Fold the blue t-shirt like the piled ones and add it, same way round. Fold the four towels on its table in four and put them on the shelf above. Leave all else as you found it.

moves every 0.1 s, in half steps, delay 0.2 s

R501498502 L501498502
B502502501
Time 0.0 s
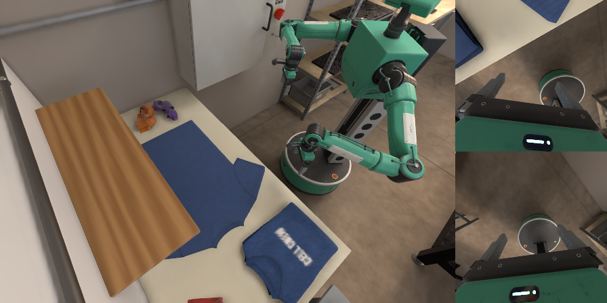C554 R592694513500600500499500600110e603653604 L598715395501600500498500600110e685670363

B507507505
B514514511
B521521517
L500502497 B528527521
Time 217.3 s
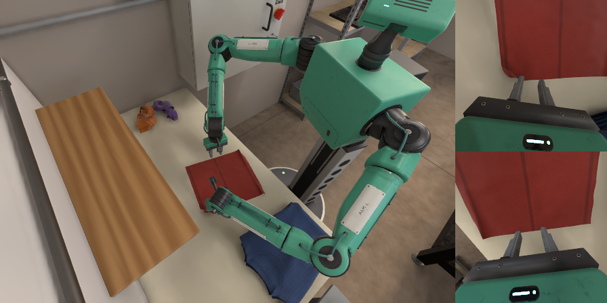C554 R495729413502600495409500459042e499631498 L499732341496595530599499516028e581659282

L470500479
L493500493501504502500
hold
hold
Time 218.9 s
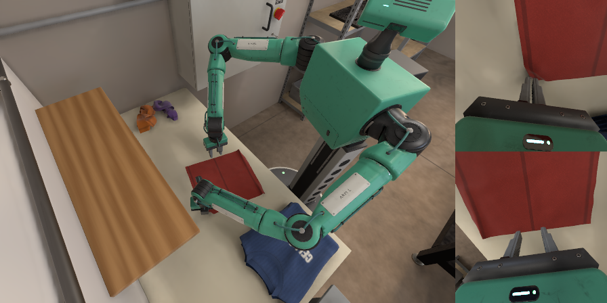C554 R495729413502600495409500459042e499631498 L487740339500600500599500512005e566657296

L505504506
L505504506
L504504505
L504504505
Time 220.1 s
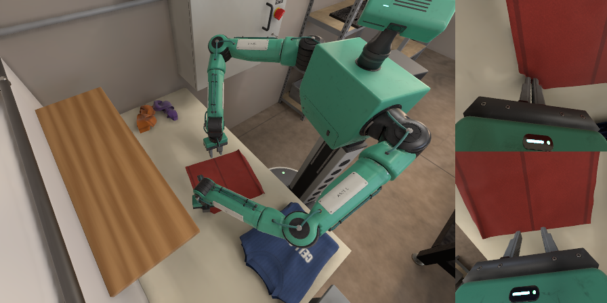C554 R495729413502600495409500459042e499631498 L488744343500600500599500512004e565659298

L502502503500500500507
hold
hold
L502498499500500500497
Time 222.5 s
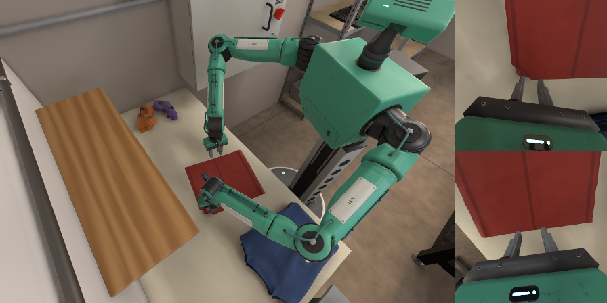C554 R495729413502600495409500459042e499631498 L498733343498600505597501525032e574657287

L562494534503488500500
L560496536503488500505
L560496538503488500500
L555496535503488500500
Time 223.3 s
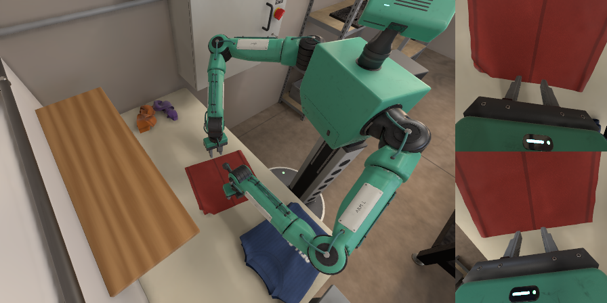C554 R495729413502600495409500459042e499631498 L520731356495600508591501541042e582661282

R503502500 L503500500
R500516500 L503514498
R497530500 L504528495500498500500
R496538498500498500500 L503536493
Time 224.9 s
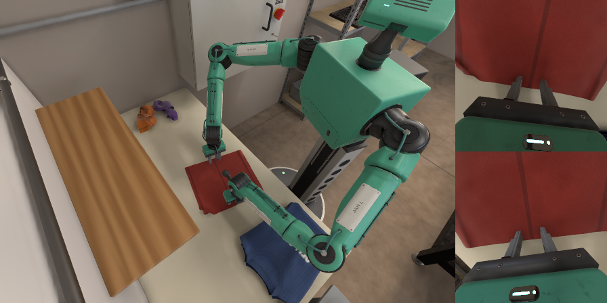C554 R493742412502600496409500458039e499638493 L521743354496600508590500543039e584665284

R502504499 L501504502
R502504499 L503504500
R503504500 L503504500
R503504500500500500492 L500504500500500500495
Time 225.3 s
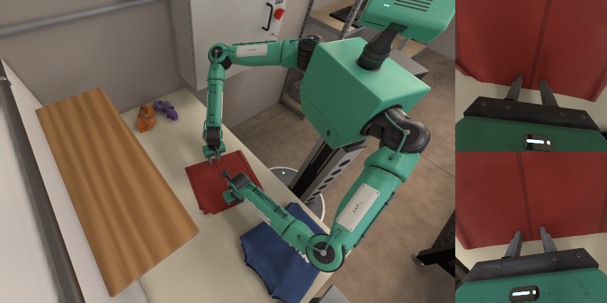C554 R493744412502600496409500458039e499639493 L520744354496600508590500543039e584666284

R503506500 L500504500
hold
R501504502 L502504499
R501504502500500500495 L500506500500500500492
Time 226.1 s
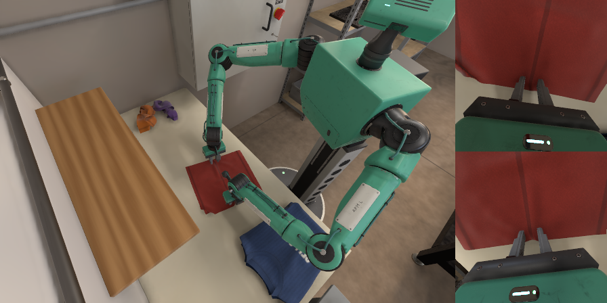C554 R493744412502600495409500458022e499639492 L520745355497600508590500543022e584666285

hold
R501504502502500499495 L502504499500500500494
hold
R501504502500500500496 L503504498500500500496
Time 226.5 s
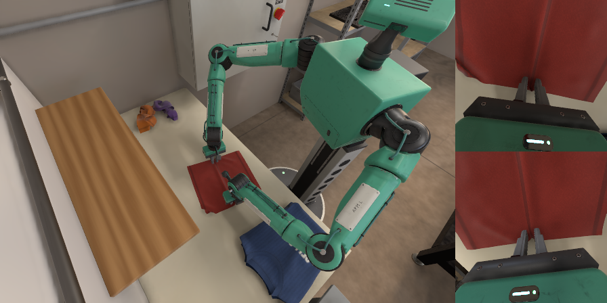C554 R493744412502600495410499457011e499639492 L520745355497600508590500543011e583666285

hold
hold
hold
hold
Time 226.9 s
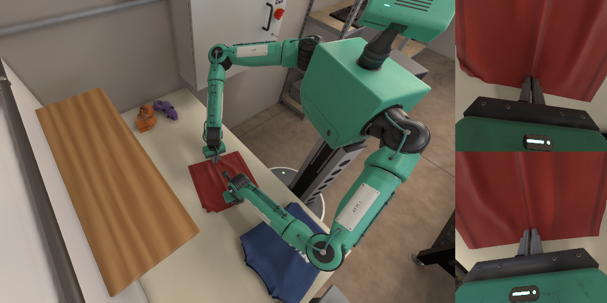C554 R493744412502600495410500457004e499639492 L520745355497600508590500543005e584666285

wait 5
L502506499
hold
R502506503 L503504498
hold
L502504499500500500495
R502504503
hold
R501504502500500500495
hold
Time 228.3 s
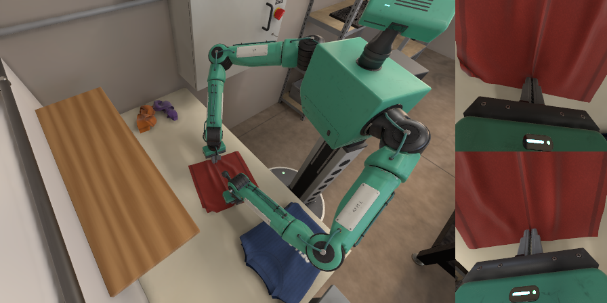C554 R493744412502600495410499457004e499639492 L520745355497600508590500543002e584666285

hold
R502506503
L503506498
R502504503
hold
L502504499
hold
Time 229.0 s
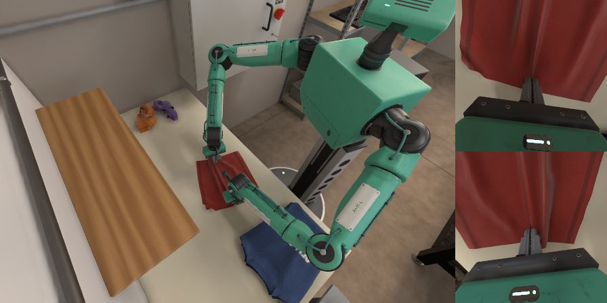C554 R493744412502600495410499457002e499639492 L520745355497600508590500543002e584666285

hold
R501478502 L500478497
R500452503502502499500 L499450496
R497434500 L498434494
R499432498 L500432497
R498434497502496499500 L502432496498496501500
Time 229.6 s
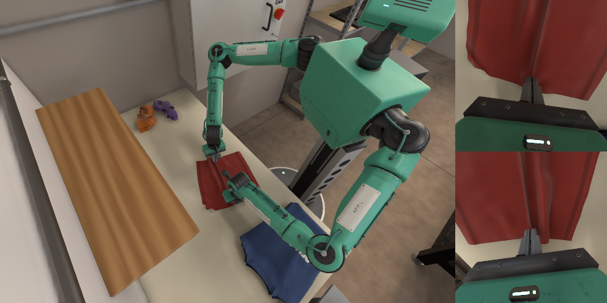C554 R493738412502600495409500458002e499635495 L520739354497600508590500543002e583663283

R494436495502494499500e494464502 L505434496500494500500
R490436490500492500500e493462497 L505436494500492500500
R491436487500488500500 L510436493500488500500
R490438483500486500500 L511438492500488500500
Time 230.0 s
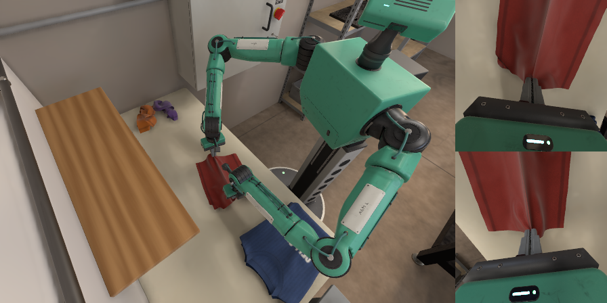C554 R492725411503600496410500456002e498629496 L520726354496600508589500545002e583659280

R489440478500488500500 L513440491500488500500
R486442473502488499500 L515442489499488498500e501472484
R483446470502486499500 L515446487499486498500e504474485
R480452465501484502500 L517454486500484500500e508478484
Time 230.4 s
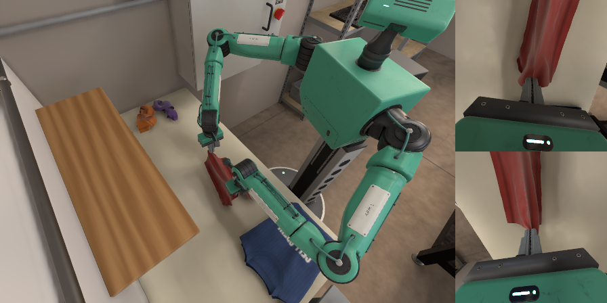C554 R489711407503600495415500447002e497621494 L522711352495600508585500553002e584652276

R477460458500482503500 L517460483500482500500
R475472452500480500500 L518472480500480500500
R473484445500478500500 L514484478500478500500
R471490442500478500500 L510490473500478500500
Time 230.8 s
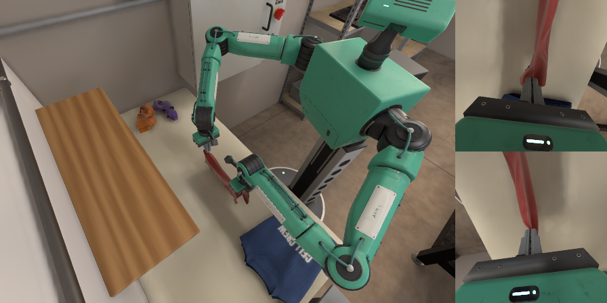C554 R485701398504600496422501437002e495618487 L525702348494600507577500563002e587648272

R473494443501480502500e493502436 L505492472500480500500
R473494443500480503500e495500435 L503492473499480498500
R475494442498482501500 L502494472499482498500
R476496443498484501500 L500496473500484500500
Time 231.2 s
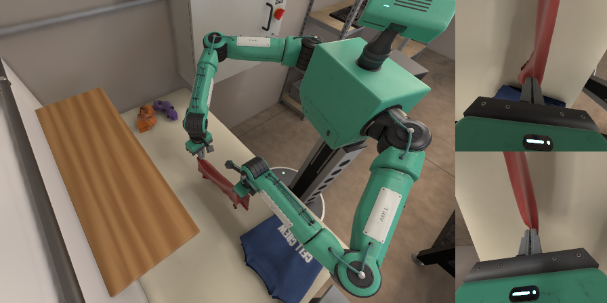C554 R478699386505600497433501426002e494618473 L526700343493600506567500575002e591647269

R473496443500484503500 L499496471500484500500
R475498444501484502500 L499496471500484500500
R477498448500486500500 L498496474500486500500
R487496468498492501500 L498498484500490500500
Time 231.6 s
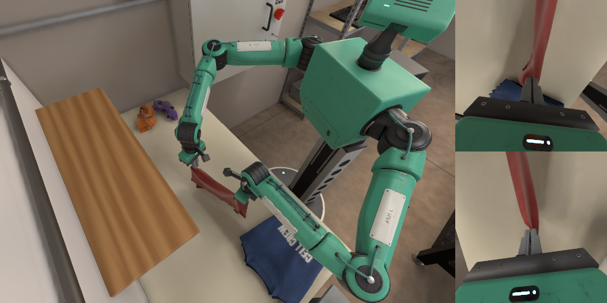C554 R473699374505600497442501419002e494620463 L526700337493600505558500582002e594647267

R496498491
hold
hold
hold
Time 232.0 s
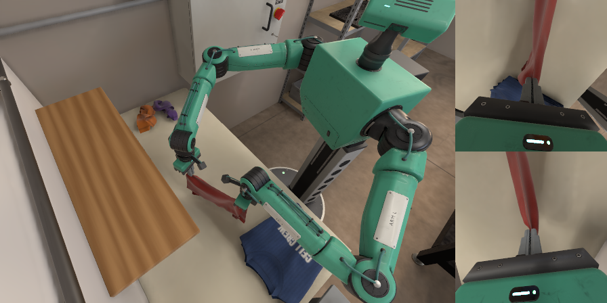C554 R470699366505600498447501415002e495621455 L525699333493600505552500586002e596646266

L503498500
hold
hold
hold
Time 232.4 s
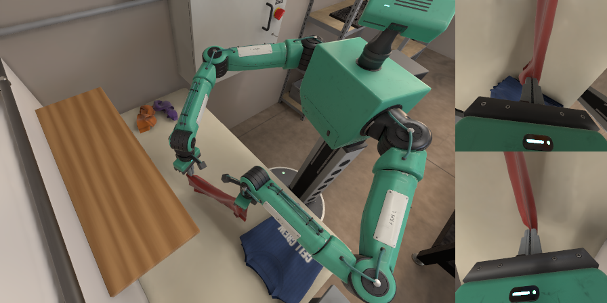C554 R470699367505600497447501415002e495621455 L525699333492600505552500586002e596646266

hold
hold
hold
hold
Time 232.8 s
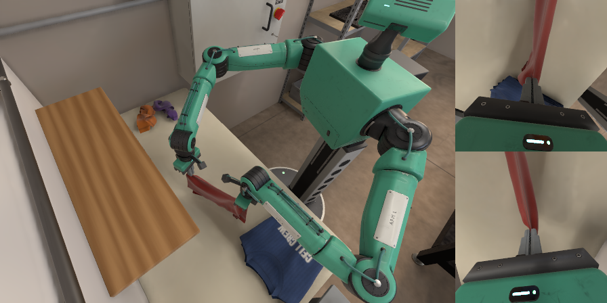C554 R470699367505600497447501415002e495621455 L525699333492600505552500586002e596646266

hold
hold
hold
hold
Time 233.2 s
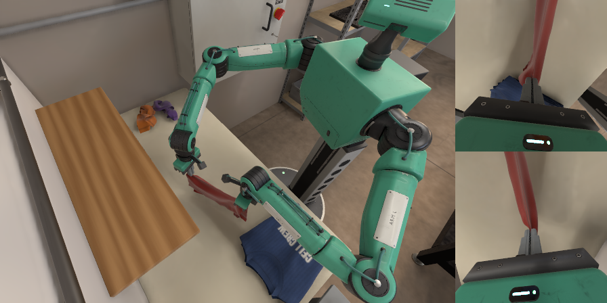C554 R470699367505600497447501415002e495621455 L525699333492600505552500586002e596646266

hold
hold
hold
hold
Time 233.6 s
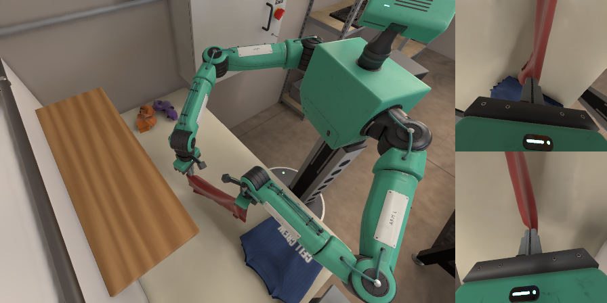C554 R470699367505600497447501415002e495621455 L525699333492600505552500586002e596646266

hold
hold
hold
hold
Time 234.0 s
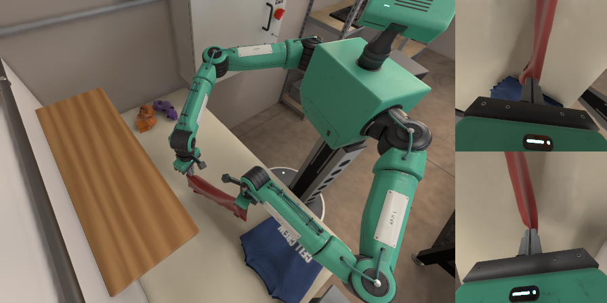C554 R470699367505600497447501415002e495621455 L525699333492600505552500586002e596646266

hold
hold
hold
hold
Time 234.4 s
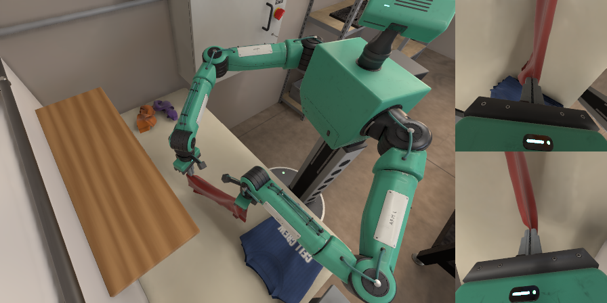C554 R470699367505600497447501415002e495621455 L525699333492600505552500586002e596646266

hold
hold
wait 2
R509512516501498502500 L508512514
R517526527e500506520 L514528527
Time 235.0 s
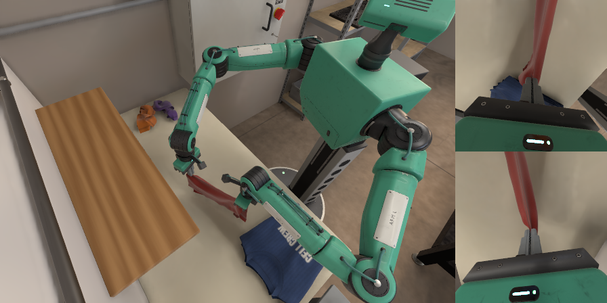C554 R470699367505600497447501415002e495621455 L525699333492600505552500586002e596646266

R519532533498498501500 L519534533
R519528533 L519530533498500501500
R522528534 L519528533
R522526534 L522528534
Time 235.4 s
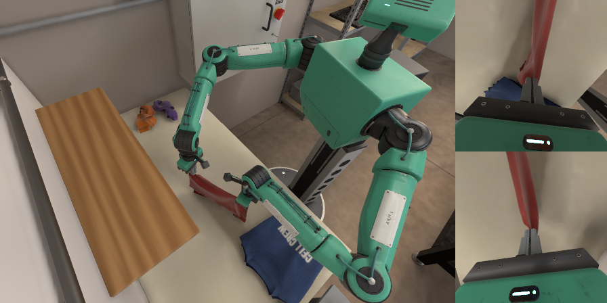C554 R473704372504600497448500415002e494623461 L528705338492600505552500586002e595650268

R523526535 L522526534
R521524536 L522524534
R523524535 L522524534
R523524535e500506524 L523526535
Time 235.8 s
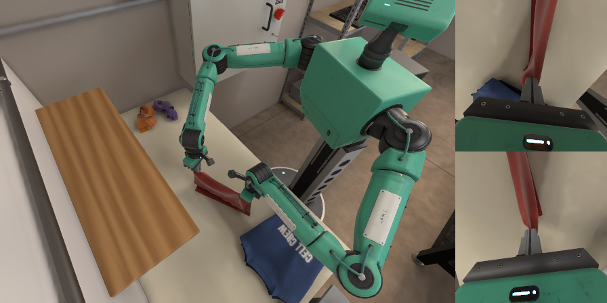C554 R477710379504600497448500415002e494626468 L532711345492600504552501585002e594655271

R523524535 L523524535
R521522536 L525524534
R523522535 L523524535
R523524535 L523524535
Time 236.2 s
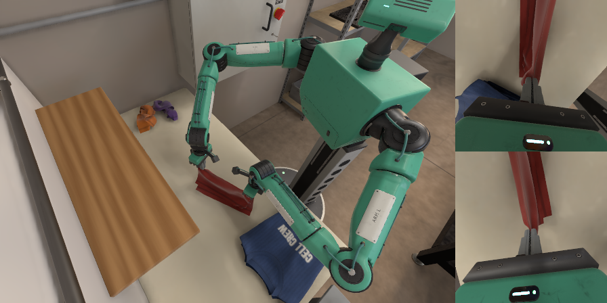C554 R482716386504600497448500415002e494627474 L536717353492600504552501585002e593660274

R523524535 L523524535e490516517
R520526535 L522526534
R521526532 L522528531
R521528532 L522530531
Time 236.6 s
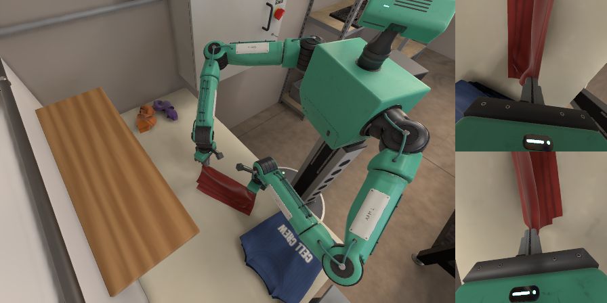C554 R486721394504600497448500415002e495629480 L541722360492600504552501585002e591664278

R521530529 L521530529
R518532529 L520532528
R518532529e505512514 L518534529
R518532529e505512514 L518534529
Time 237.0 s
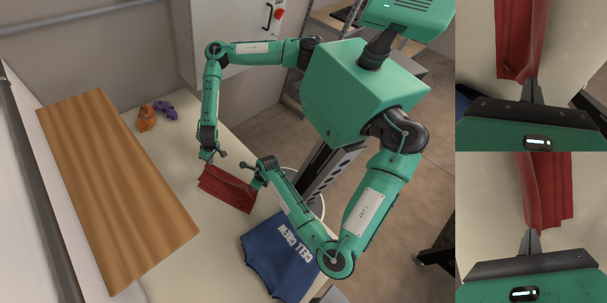C554 R490728400504600497448500415002e496632485 L545729366492600504552501585002e591670282

R519532530e505512514 L520532528
R521530532 L521530529
R521526532 L522526531
R522524534 L522524534
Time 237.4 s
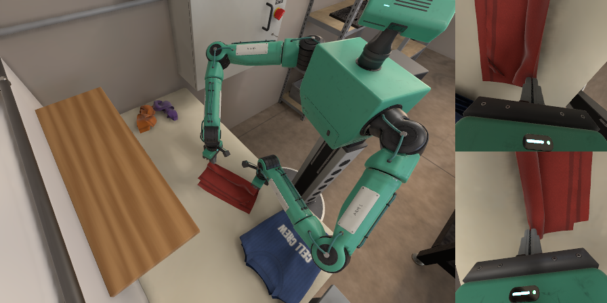C554 R494736407504600497448500415002e498635489 L549737373492600504552501585002e591675287

R523522535 L525522534
R522518534 L523520532
R514510522 L515512521
hold
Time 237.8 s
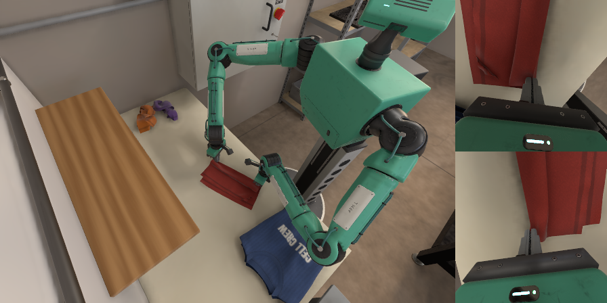C554 R498741414504600497448500414002e499637494 L553742380492600504552501585002e591680292

hold
hold
hold
R504498502500500500510
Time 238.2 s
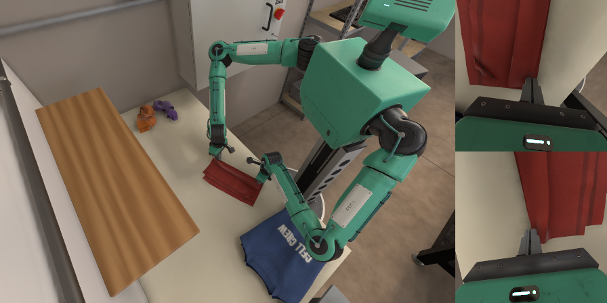C554 R499742416504600497448500415002e500637495 L554743382492600504552501585002e591681293

R505498504
R506496505
R504496505500500500507
R504496505
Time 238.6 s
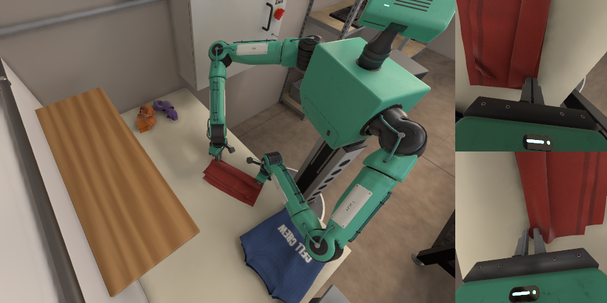C554 R500742416504600497448500415012e500637496 L554743382492600504552501585002e591681293

R504494505
R502476503
R498460501500500500495
R491462491501500502500
